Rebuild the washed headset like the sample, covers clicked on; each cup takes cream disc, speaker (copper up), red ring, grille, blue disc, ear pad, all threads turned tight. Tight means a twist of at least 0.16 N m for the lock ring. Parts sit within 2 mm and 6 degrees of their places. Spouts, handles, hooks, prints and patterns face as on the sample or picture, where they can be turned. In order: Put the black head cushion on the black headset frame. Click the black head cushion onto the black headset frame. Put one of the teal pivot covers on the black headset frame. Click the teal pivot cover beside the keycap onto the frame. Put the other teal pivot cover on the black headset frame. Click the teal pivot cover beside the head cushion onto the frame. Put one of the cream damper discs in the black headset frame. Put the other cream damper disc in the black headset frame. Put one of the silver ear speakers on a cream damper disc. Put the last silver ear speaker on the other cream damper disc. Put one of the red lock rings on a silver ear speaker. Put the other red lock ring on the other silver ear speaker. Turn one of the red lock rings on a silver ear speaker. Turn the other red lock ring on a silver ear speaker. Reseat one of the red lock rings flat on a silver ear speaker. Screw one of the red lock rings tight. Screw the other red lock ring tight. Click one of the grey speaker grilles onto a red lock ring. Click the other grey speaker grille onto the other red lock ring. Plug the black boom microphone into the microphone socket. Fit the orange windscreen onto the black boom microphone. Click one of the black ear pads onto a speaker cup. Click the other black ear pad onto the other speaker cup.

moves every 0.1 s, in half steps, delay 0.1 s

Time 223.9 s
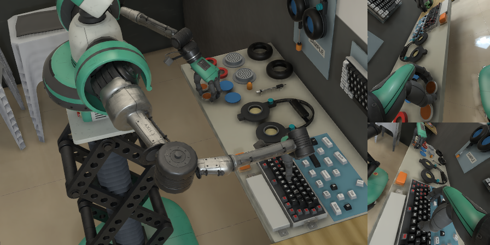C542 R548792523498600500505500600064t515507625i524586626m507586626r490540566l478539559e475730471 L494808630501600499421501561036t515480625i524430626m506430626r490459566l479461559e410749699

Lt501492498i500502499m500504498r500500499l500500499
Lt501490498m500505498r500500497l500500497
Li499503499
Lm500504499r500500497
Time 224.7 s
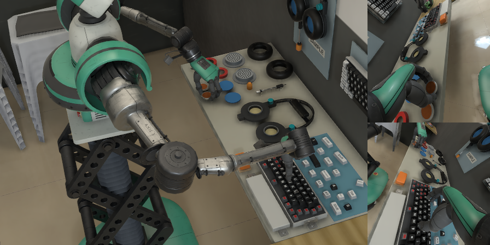C542 R548792523498600500505500600064t515507625i524586626m507586626r490540566l478539559e475730471 L494804630501600499421501561034t515479624i523430625m506430625r490459561l479459555e411748700

L529438469r500499497l500500498
L554456443e577528468
L576484422
L585498411
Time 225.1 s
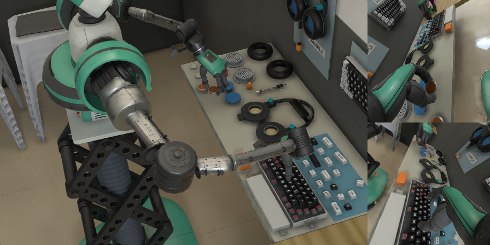C542 R548792523499600500505500600064t515507625i524586626m507586626r490540566l478539559e475730471 L502796622501600499421501562035t515479624i523430625m506430625r490459558l479459553e419751697

L586500410
L584498408
L583500410
L583500410
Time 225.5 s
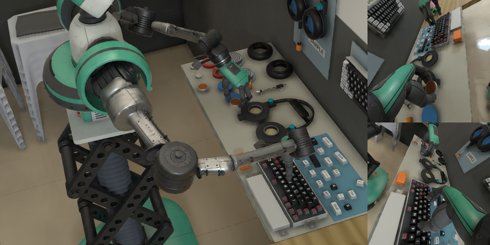C542 R548792523498600500505500600064t515507625i524586626m507586626r490540566l478539559e475730471 L522796601500600499421500562034t515479624i523430625m506430625r490459558l479459553e445759676

L585500411
L585500411
L578504416
L557516438
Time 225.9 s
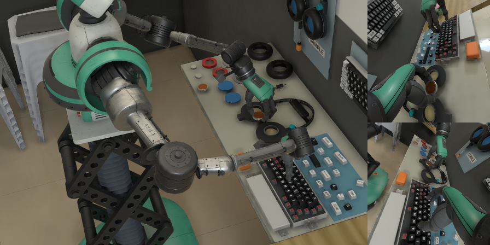C542 R548792523498600500505500600064t515507625i524586626m507586626r490540566l478539559e475730471 L537796584499600499421500562034t515479624i523430625m506430625r490459558l479459553e457758661

L534526465
L515526486
L504516498498500499500
L500508503
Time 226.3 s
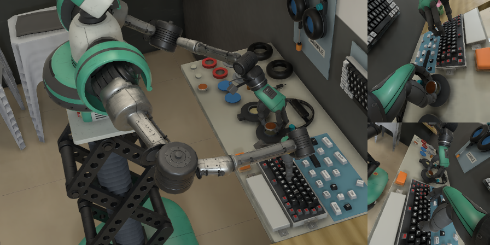C542 R548792523498600500505500600064t515507625i524586626m507586626r490540566l478539559e475730471 L543800577500600499421500562034t515479624i523430625m506430625r490459558l479459553e462756650

hold
hold
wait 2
L500502500
L501506498
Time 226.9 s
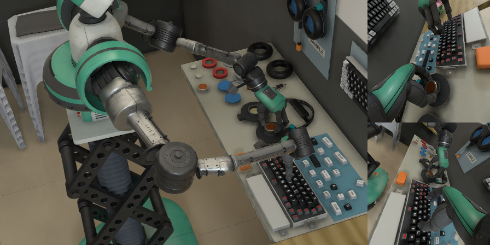C542 R548792523498600500505500600064t515507625i524586626m507586626r490540566l478539559e475730471 L544801577500600499421501562034t515479624i523430625m506430625r490459558l479459553e462756650

L501508496
L500508497
L500508500
L499510502503500500500
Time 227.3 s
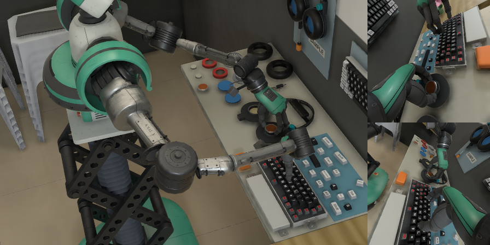C542 R548792523498600500505500600064t515507625i524586626m507586626r490540566l478539559e475730471 L544802577500600499421501562034t515479624i523430625m506430625r490459558l479459553e462757649

L499498502502500501500
hold
hold
hold
